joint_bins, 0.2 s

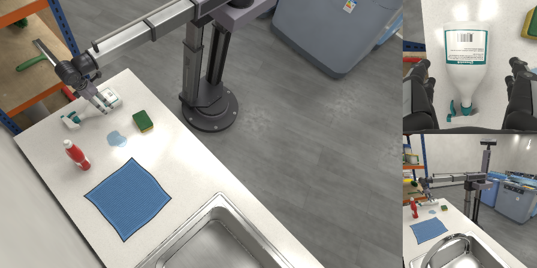R joints 91 204 239 -1 -105 -94, 26 -858 92, -2 26 -96, 100 4 -1, 126, tips 19 -74 146, 18 75 147, -18 74 147, -18 -74 147. Torso joints 909. Camera 828 -1080 1235, -29 36 -89, 68 73 8

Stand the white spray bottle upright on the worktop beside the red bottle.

130 131 131 128 112 127 255 128 128 128 128 128 128 128 128 128 128 128 128 129
